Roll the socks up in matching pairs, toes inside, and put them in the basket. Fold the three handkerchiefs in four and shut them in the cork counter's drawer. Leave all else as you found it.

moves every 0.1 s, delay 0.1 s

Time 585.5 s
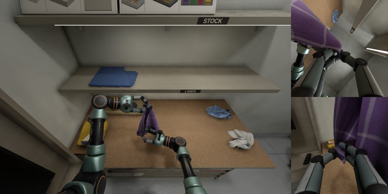C542 R493663345406504535535500594000t500495645i512505648m488503647e550635249 L502607354594528519512419557000t500503645i512497648m488501645e448628272 E500542

hold
hold
hold
hold
hold
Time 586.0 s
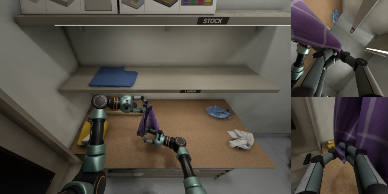C542 R493663345406504535535500594000t500495645i512505648m488503647e550635249 L502607354594528519512419557000t500503645i512497648m488501645e448628272 E500542

hold
R505497496500499499500 L497501498505501502500
R509496494499499498500 L495502497509503504500
R512495493499499497500 L493503496511504505500
R511495493499499497500 L494502496512505505500
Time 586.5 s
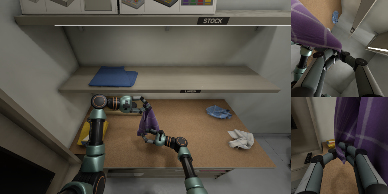C542 R495662344406505534534500594000t500495645i512505648m488503647e551635247 L501607354594529520515416551000t500503645i512497648m488501645e447628272 E500542

R511495492499499497500 L493503497512504505500
R511495493499499497500 L493503498511504505500
R511495493499499497500 L493503497511504505500
R511495493499500497500 L494503497511504504500
R511495493499500497500 L494503496512504505500
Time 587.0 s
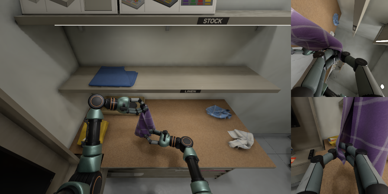C542 R501660340406512532533500595000t500495645i512505648m488503647e556636243 L497610353592534519527408529000t500503645i512497648m488500645e443628272 E500542

R511495493499499497500 L494503496512505505500
R511495493 L494503497511505505500
R511495494499499497500 L493503497511504505500
R510493496499499496500 L493503497512505505500
R509491498499499496500 L493503497511506505500
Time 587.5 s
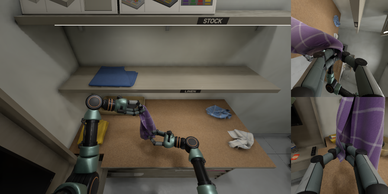C542 R507658337407517531532500595000t500495645i512505648m488503647e560636240 L494612352591537519536407510000t500502645i512497648m488500646e441629271 E500542

R509490499499499495500 L493504497511506505500
R509489499499499495500 L492504497511506506500
R508489499499499495500 L492504496511506506500
R508490499499499495500 L493503497511506506500
R509490500499499495500m500480489 L493504496511506505500
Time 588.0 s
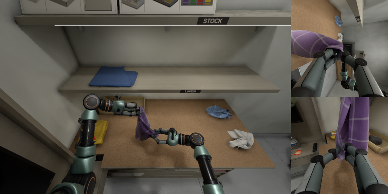C542 R512653337408527529530500595000t500495645i512505648m488503647e566636240 L490614351589543517546412484000t500502645i512498648m488499646e437629271 E500542

R509490499499499496500 L493504497511506505500
R509490499498499496500 L493504497511506506500
R508489499498499495500 L493504497512507506500
R508490499499499495500 L492504496511507506500
R509490499499499495500 L492504496511506505500
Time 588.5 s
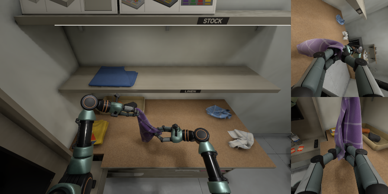C542 R516648337410535526528500596000t500495645i512505648m488503646e570635242 L486617349586548516551423462000t500502645i512497648m488499646e434629271 E500542

R509490499499500495500 L493503496511506505500
R508489499499499495500 L493503497511506506500
R508489499499499495500 L493504497511506506500
R508490500498499495500 L493505497511507506500
R507490501498499495500 L493505497511508506500
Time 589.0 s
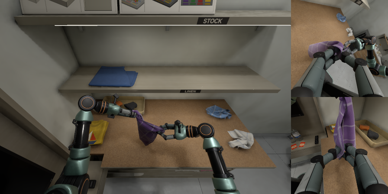C542 R520644337413543525527500596000t500495645i512505648m488503646e574634245 L482619348583553517553436444000t500502645i512497648m488499646e432629270 E500542

R505489503499499495500 L493504497511509506500
R503489504499499495500 L493504497511509506500
R502489504499499494500 L493505497511510506500
R502489504499499494500 L494505497511510506500
R503489504499499494500 L494504497511509506500
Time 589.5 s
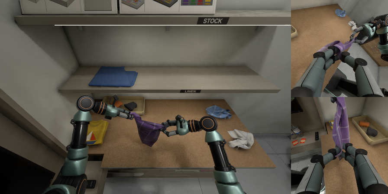C542 R523639339417552522525500597000t500495645i512505648m488503646e575633250 L479623347580559515548455425000t500502645i512497648m488499646e430629270 E500542

R503489504498499494500 L494504497511509506500
R503489504499499495500 L494505497511510506500
R502489504499499495500 L494505497511510506500t500477485
R503490504499499494500 L494504498511509506500
R503489504499499494500 L494504497511510506500
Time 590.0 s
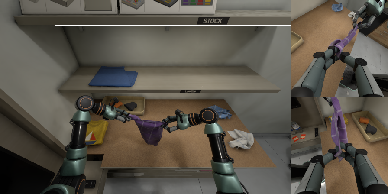C542 R525634342422560519524500597000t500495645i512505648m488503646e574632258 L476626346575564514537476410000t500502645i512497648m488499646e429629270 E500542

R503489504498499494500 L494505497511510506500
R503489504498499494500 L493505497511510506500
R502490504499499495500 L494504497511509506500
R502493502 L496502498
R501497499500500499500 L499500498502502501500
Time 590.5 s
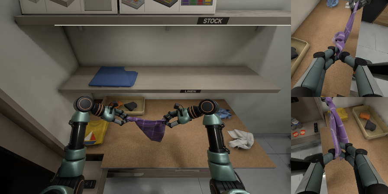C542 R527629344429569516522500598000t500496645i512505648m488502646e571629267 L472629345570569515521500402000t500501645i512497648m488499646e428629268 E500542

R501499499500500499500
R500499499
hold
hold
hold
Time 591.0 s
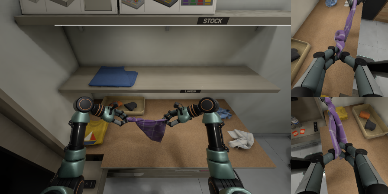C542 R527629345430570516522500598000t500496645i512505648m488502646e570629267 L472629345570570514520500402000t500501645i512497648m488499646e428629269 E500542

hold
hold
hold
hold
hold
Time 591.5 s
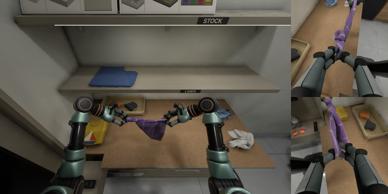C542 R527629345430570516522500598000t500496645i512505648m488502646e570629267 L472629345570570514520500402000t500501645i512497648m488499646e428629269 E500542

hold
hold
hold
hold
hold
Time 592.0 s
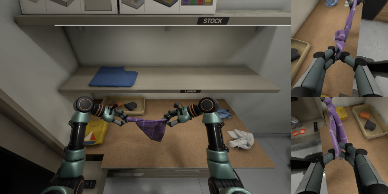C542 R527629344430570516522500598000t500496645i512505648m488502646e570629267 L472629345570570514520500402000t500501645i512497648m488499646e428629269 E500542

hold
hold
R500500498 L500500499495496498500
R500500498500500501500 L500500498490492495500
R499500498 L500501498487490494500
